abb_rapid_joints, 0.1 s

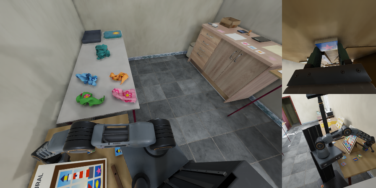R joints -66 68 62 29 63 53, 208 541 23, -45 3 -89, -5 -100 0, 48. Torso joints 584. Base. Camera 5 131 753, 53 -29 -80, -48 -88 0
MoveAbsJ [-66.5,68.3,61.8,28.6,62.9,53.1], vmax, fine, tool0;
g_MoveTo 48.2;
Set_torso [583.6];
Set_base [0.0,0.0,0.0];

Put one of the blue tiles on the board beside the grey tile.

MoveAbsJ [-66.2,66.5,63.1,28.1,63.5,53.2], vmax, fine, tool0;
g_MoveTo 43.2;
Set_base [0.1,0.0,0.0];
